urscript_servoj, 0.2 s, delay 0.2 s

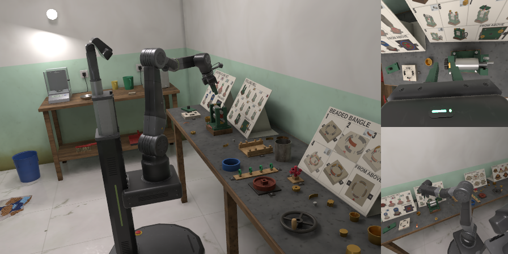R joints -44 17 76 -4 63 43, 493 311 236, 34 24 -91, 8 -97 -23, 29. Torso joints 314. Base. Camera -61 -1618 688, 19 93 -32, 97 -22 -8
servoj([-0.7719, 0.2933, 1.3224, -0.0736, 1.0960, 0.7508])
rq_move(188)
set_torso([0.314])
set_base([0.000, 0.000, 0.0000])

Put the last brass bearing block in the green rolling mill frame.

servoj([-0.7707, 0.2916, 1.3244, -0.0726, 1.0935, 0.7497])
set_base([0.000, -0.005, 0.0019])
